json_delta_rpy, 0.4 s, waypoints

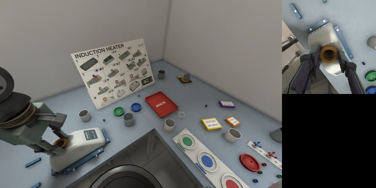R 455 180 123, 4 0 -100, 97 -25 4, 37. Base. Camera 234 -27 466, 69 -24 -68, -32 -95 0

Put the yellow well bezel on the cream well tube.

{"arm": {"position": {"x": -0.2, "y": 0.0, "z": -0.7}, "rotation": {"roll": 0.0, "pitch": 0.1, "yaw": 0.0}, "grip": 0.43}, "base": {"forward": 0.0, "left": 0.1, "turn_left": 0.0}}
